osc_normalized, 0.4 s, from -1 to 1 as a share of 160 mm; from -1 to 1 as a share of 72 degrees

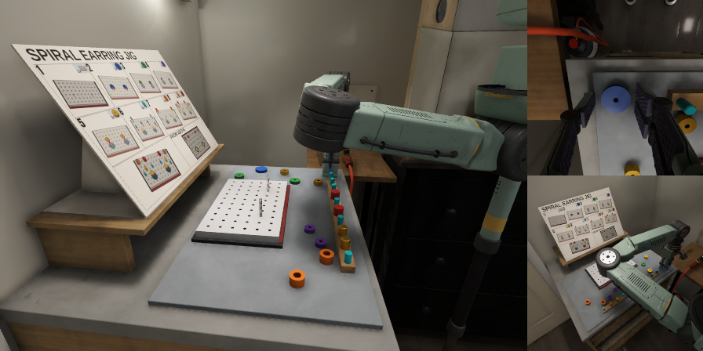R 524 -264 29, 0 1 -100, 0 100 1, 52. Base. Camera 601 588 345, 14 -91 -38, -99 -14 -1

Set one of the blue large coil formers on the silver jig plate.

[0.000, 0.001, -0.002, -0.005, -0.001, 0.000, 0.80, 0.000, 0.000, 0.000]
